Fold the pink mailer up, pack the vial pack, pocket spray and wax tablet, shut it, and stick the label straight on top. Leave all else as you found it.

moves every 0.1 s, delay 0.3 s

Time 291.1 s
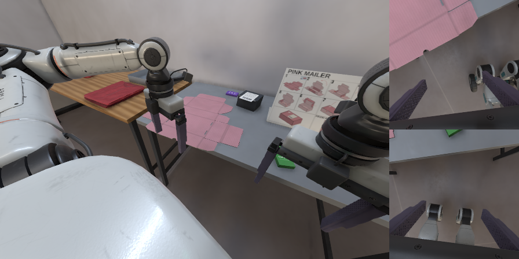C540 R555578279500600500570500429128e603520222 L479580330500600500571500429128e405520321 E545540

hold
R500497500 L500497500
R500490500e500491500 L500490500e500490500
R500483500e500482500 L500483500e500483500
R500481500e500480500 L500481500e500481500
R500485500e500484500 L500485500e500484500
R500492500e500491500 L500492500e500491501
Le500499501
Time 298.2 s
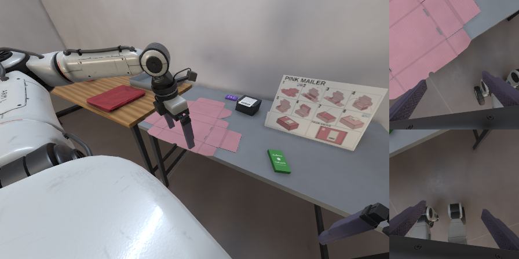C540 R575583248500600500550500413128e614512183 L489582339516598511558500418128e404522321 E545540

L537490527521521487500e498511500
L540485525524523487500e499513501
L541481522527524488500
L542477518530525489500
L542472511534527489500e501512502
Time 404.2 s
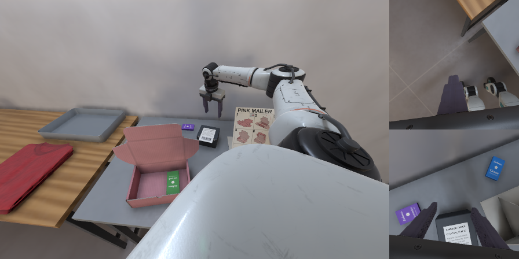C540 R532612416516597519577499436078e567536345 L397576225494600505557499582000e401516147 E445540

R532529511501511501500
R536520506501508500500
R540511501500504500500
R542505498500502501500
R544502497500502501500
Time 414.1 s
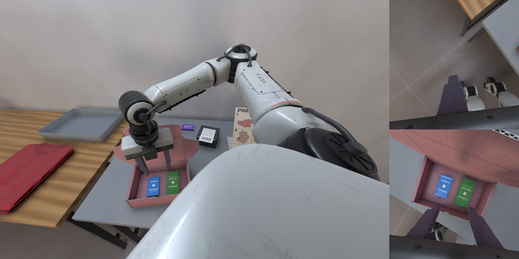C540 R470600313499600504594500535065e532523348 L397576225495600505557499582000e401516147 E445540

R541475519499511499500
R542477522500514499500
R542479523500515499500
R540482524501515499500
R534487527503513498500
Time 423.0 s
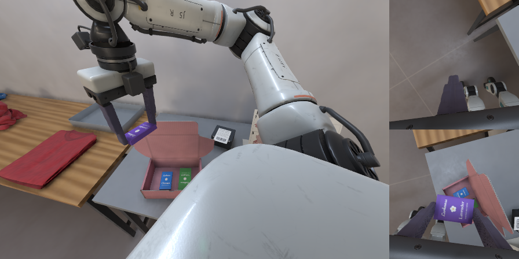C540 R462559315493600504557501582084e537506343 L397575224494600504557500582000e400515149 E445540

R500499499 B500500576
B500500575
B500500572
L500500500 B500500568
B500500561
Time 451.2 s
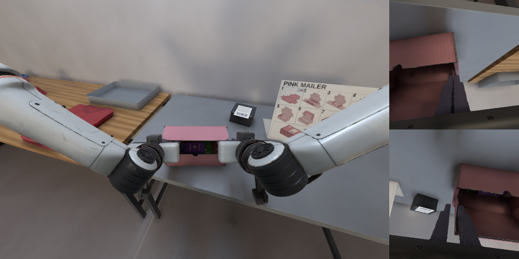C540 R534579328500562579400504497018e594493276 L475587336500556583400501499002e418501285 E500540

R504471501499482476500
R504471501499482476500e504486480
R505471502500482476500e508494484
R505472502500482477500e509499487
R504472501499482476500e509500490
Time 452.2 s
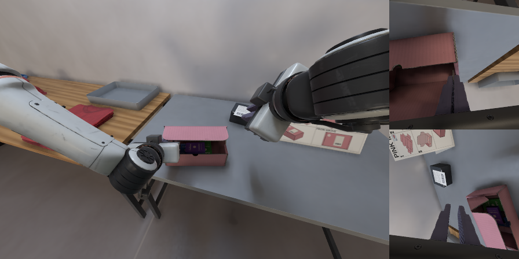C540 R540550328504563578451569447018e606485258 L474587335500556583400501499002e418500285 E500540

R455507501503486485527e452490515
R466513500502489489500e462495511 L500501501500500500516
R481520498501493494500 L499500501
R494524498 L499500501499500500500
R500516498 L499499501499501501500
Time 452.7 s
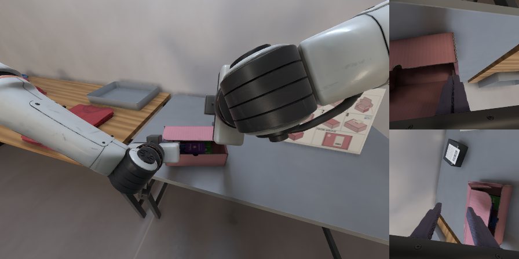C540 R516551329502558581495581442059e583476265 L475587335500556583400501499002e418500285 E500540

R501505499 L499498498498501501500
L495489486497500500500
L488480476496500500500
L476480489489500500495e453494471
L466489509481500500500e439511468
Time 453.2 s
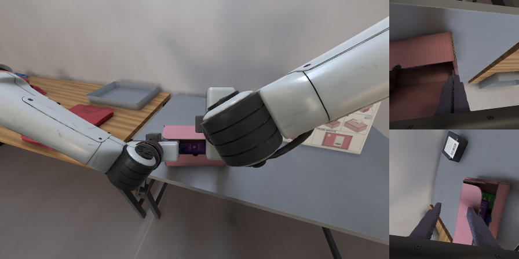C540 R513559328500558582500582442059e575478269 L473585333499559581400499500006e415498282 E500540

L464495526476499500500e455512474
L468497536474498500500
L477500544477497500500
L485506549481496501500
L500509549487498501500
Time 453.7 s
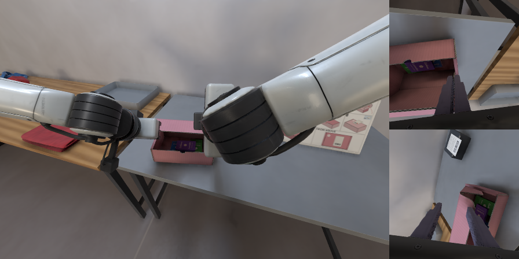C540 R511556329498556583498583444057e576478270 L462579336502579561400500503003e396499271 E500540

R500500500500500499500 L506509549492499501500
R500500500 L511511546494499501500
L518512540495499500500
L531512528497500500500
L542512517498500501500
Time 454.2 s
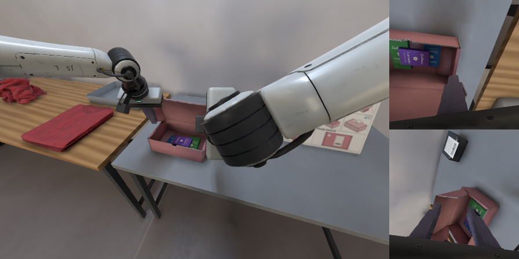C540 R513559328500557582500582443060e575478270 L459582362500593538400500501000e405505281 E500540

L549511510
L552512506500499501500
L552513504500500501500
L552514502499500501500
L550518498
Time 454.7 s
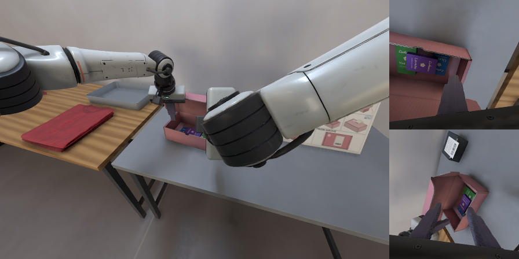C540 R513559328500558582500582442060e575478270 L479588373501595532400501500000e429514293 E500540

L546522493
L533519489
L520514486e511499498
L509508491
hold
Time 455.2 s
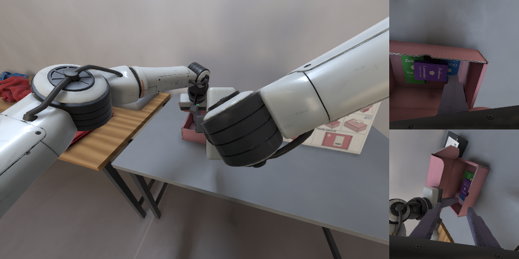C540 R513559328500557582500582443060e575478270 L506596372501595530400501500000e454523296 E500540

hold
hold
R518496492496500500490 L500501497500503501540
R536492484492500500500 L501501494500507501540
R543490481490500500500e556502471 L502501493500508501540
R542492484489499499500e555508469 L502501494500508501540
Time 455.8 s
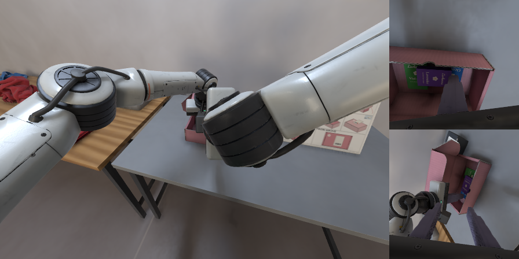C540 R513559328500558582500582442060e575478270 L510599369501595531400501500000e457523295 E500540

R542493491487496497500e556522477 L501500495500508501540
R543495497484493494500e553533485 L502499494500508500540
R544498504482490492500 L503500493500508500540
R543498509481487491500 L501500492500507500540
R544498510481486490500 L493499487500503500524
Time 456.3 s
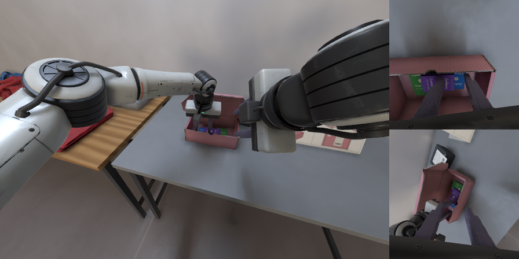C540 R534554320499572570503570428050e605483256 L511599365504595531401500514055e453521296 E500540

R541498509482487490500 L486500480500498500500
R525499505489492494500 L483501475499495500500
R508499502 L484501473499495500500
L484501473499495501500
L484500474499494500500
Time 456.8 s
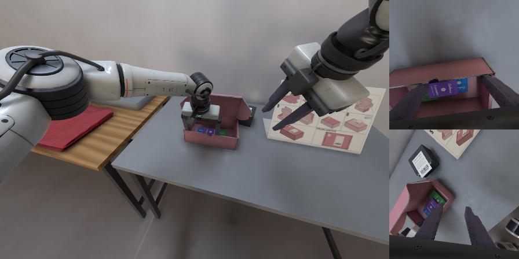C540 R558553324499592540531538413050e620497253 L508599359507595531402500522118e444516295 E500540

L484500474499494500500
L485501474499494501500
L485501474500495501500
L485500474500495500500e489485492
L484500474499494500500
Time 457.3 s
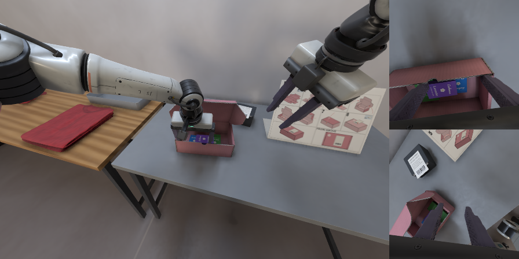C540 R560552325500593537534535413050e620497254 L499599342504595531401501510118e433507291 E500540

L486501476499495501500
L491501485499497501500
hold
hold
hold
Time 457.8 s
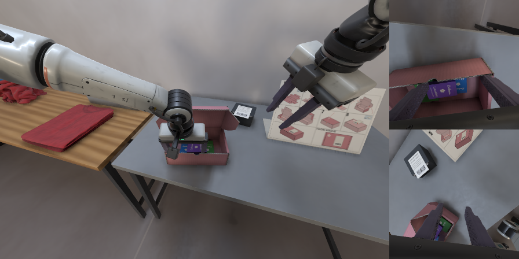C540 R560553325500593537534535413050e620497254 L492599330501595532400500501118e428501288 E500540

L502492502500500500460
R499501501500501501500 L502483504500500500460
R493502504500510505500 L496472499500501500460
R486504508500521510500e491492506 L488464493501503501460
R482505510500525513500e489492507 L476463490503511503460
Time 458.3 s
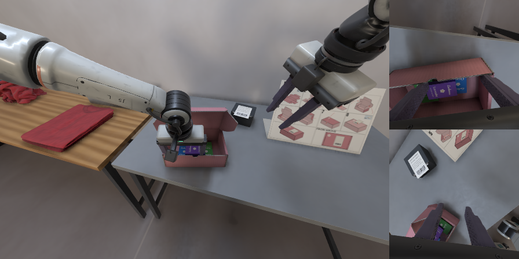C540 R560553325500593537534535413050e620497254 L491598329500595531400500500118e427500288 E500540

R482505510501525514500e491494507 L467468489504518505472
R482505510501525514500 L462471489505522506500
R482505509500525514500 L462471491506524507500
R482506509500525514500 L467472499505523507500
R483506510501525514500 L473472510505521507500e471503478
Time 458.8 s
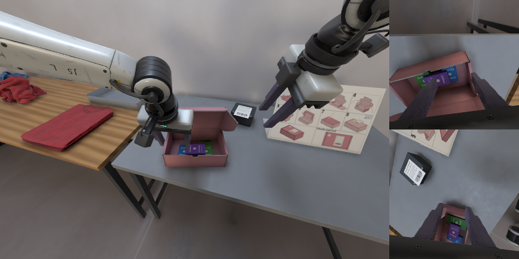C540 R553555329496592538494538408050e615494257 L482580325501594535401495515078e414493278 E500540

R484506511501525513500 L481473524504519506500e483504487
R484506510500523512500 L488476532504517505500e493505497
R486510511500518510500 L494490530503512503500
R490516512501512507500 L498505523502506502500
R494521512501506504500 L501516517
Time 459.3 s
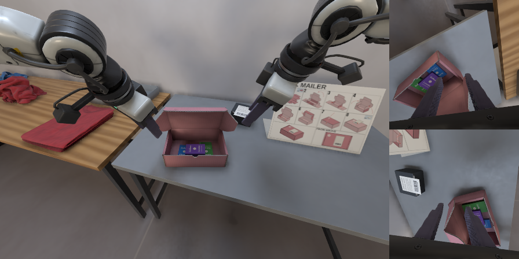C540 R543558334492590542443530423050e610492262 L466564328507590542418481553050e395494265 E500540

R497523512e493504511 L503522513
R498524512500500500500 L503524512
R498523511 L502522511
R498514507 L501514507500501500500
hold
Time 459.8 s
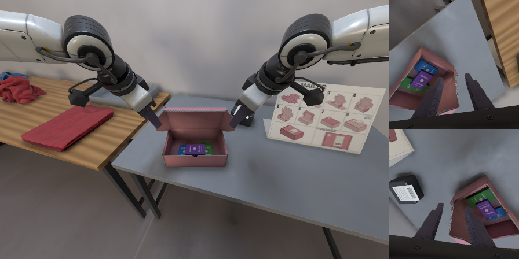C540 R538567340490589544426523437050e605492268 L465568340509589544425477562050e396497270 E500540

R500500499
hold
hold
hold
R500500500500500500460 L500500500500500500460
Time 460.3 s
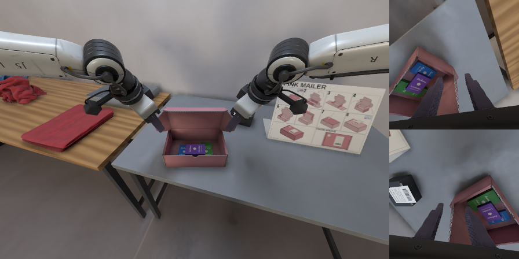C540 R538574344491589544426523437050e603494271 L465574343509589544426477563050e397500273 E500540

R500500500500500500460 L500500500500500500460
R500500500500500500460 L501500500500500500460
L501500500500500500460
R500500500500500500460 L500500500500500500475
R500500500500500500476
R500500500
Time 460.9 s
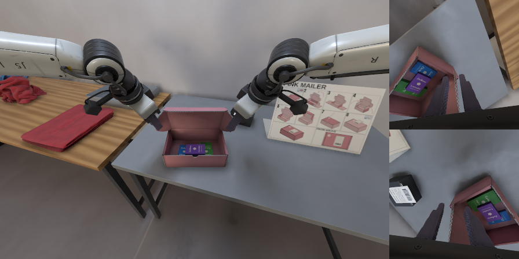C540 R538574343490589544426523437035e603494271 L465574343509589544426477563014e397500273 E500540

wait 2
R499500500500500500500
R497500499499505502500 L503500499499495498500
R494500498497513505500 L506499499498486496500
R491500498496519506500 L509499498497481494500e515492505
R490500498496521507500 L510499498496479493500e516491505
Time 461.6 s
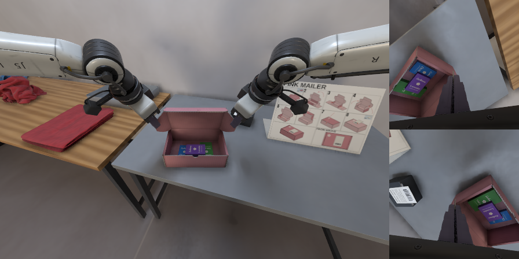C540 R538574344491589544426523437002e603494271 L465574343509589544425477562002e397500273 E500540

R489500497497521507500 L510499498497479493500
R489501498499521507500 L511500499499479493500
R489503497501521507500 L511502498502479493500
R490505496505520507500e491498504 L510504496505480493500
R491508494509517506500e494499503 L509507495509483494500
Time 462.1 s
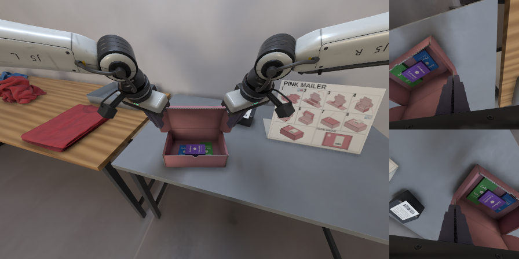C540 R534573343495591542407511466002e597491273 L469574342505591541407489534002e404497275 E500540

R493512492513514506500e496502504 L507511493513487495500
R496515491517509504500e496505506 L504515491517491496500
R499518490520504502500e492507510 L501518490520495498500
R501521491521501500500e490516518 L499520491521499500500
R502522492521499499500e488530526 L498521492522501502500
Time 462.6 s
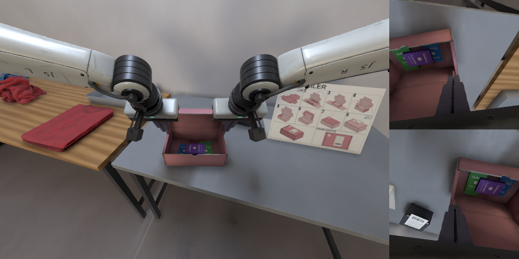C540 R529577340500584555400500501002e592490275 L474577340500584555400500500002e410493276 E500540

R501517494516499499500e489529523 L500516495517501501500
R500508497507500500500 L501506498
L501500500501500500500
hold
hold
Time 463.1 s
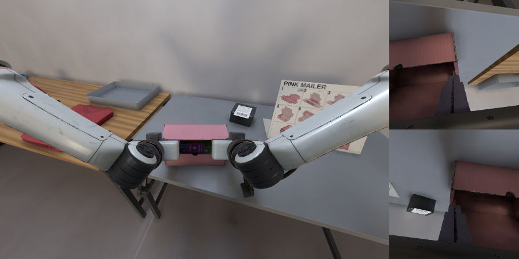C540 R529586335500556583400499501002e586500285 L474587335500557582400501499002e419499284 E500540

R500501500499500500516
hold
L500500500
hold
R500499501
hold
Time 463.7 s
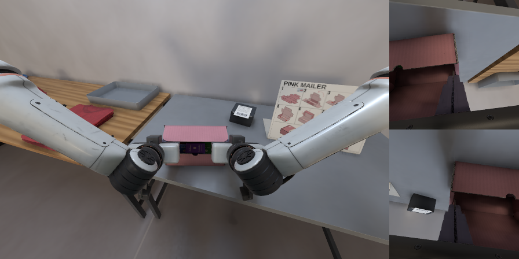C540 R529587335500556583400498502008e586501286 L475587335500556583400501499002e419499285 E500540

R501492491
R503480476498499499500
R512475474495497496500e519474474
R525478486492496494500e536478464
R525479496492493489500e541491467
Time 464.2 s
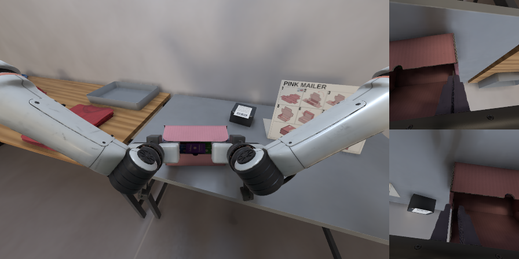C540 R529584332500557582400499501018e588498283 L475587335500556583400501499002e419499284 E500540

R514477500496487483500
R506475502499484478500
R504473502499483477500
R504473502499483477500e508491483
R504474502500482477500
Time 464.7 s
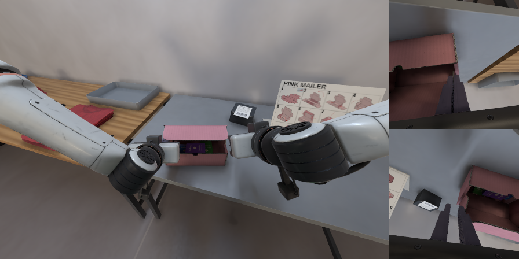C540 R538573326501564577402516488018e602491269 L474587335500556583400501499002e419499284 E500540

R504474502500482477500e509497487
R504473502500483477500e509499489
R501476503500483478540
R493480503500483478540
R478487504501483479540
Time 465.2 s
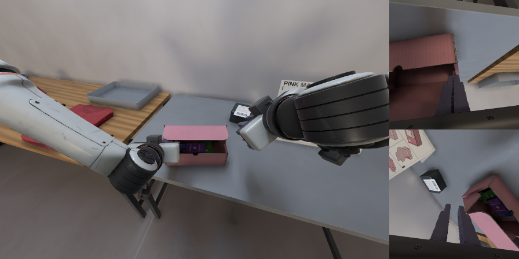C540 R540558327503564577427554458018e605486260 L475587335500556583400501499002e419499284 E500540

R461496506503483480540
R450502507503483481527e448482520
R447505507503483482500e445486518
R457508505503486486500
R476516502502492493500
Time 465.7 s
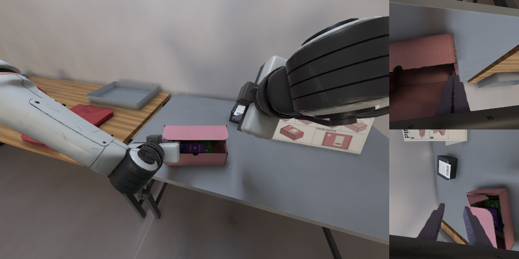C540 R531549330503561579471577443054e597480261 L474587335500556583400501499002e419499284 E500540

R491522501501497498500
R498525500
R499519499500499500500
R500509499
hold
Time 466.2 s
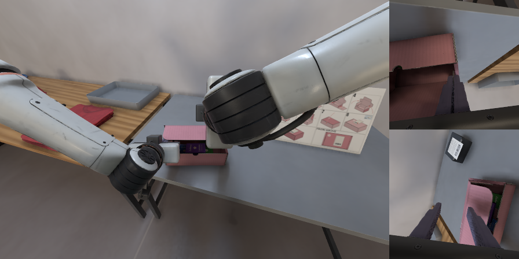C540 R513556332501557582500582443060e576478269 L474587335500556583400501499002e419499284 E500540

hold
L500500500500500500516
hold
hold
hold
hold
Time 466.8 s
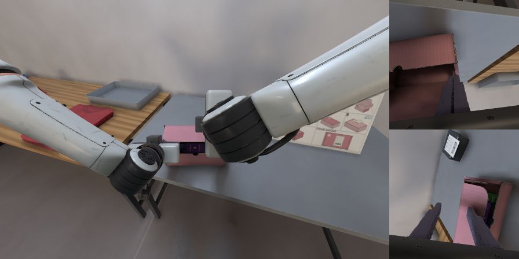C540 R513561332500557582500582443059e574480272 L475587335499556583400501499002e419499285 E500540

hold
L500498498
L499487484499501500500
L495477472497501501500
L479478478492500501500
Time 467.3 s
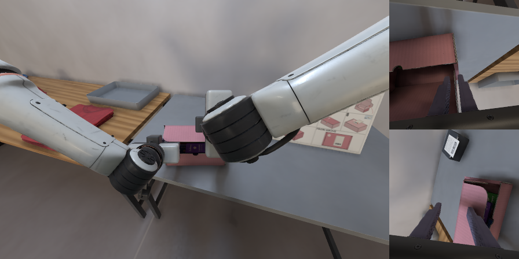C540 R513561331500557582500582443059e574480272 L475587335500556583400501499018e419499285 E500540

L466485490488500501500e443494463
L475493496491500500500e456504475
hold
hold
L500500501500500500500
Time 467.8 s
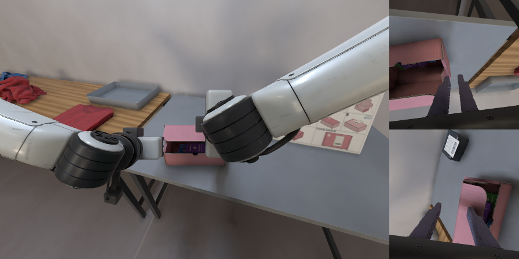C540 R513561331500557582500582443059e575480272 L465578326500566575400500500018e404493273 E500540

hold
hold
L490501517489500501482e483510494
L481502534478500501500e479513492
R500501501 L481502541476500499500
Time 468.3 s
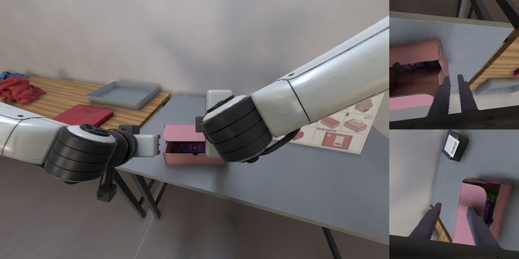C540 R513561331500557582500582443059e575480272 L464578326500567574400500500018e400494270 E500540

L487501542480500499500
L495505544486500500500
L502508546491500500500
L505510547493500500500
L508510546495501500500
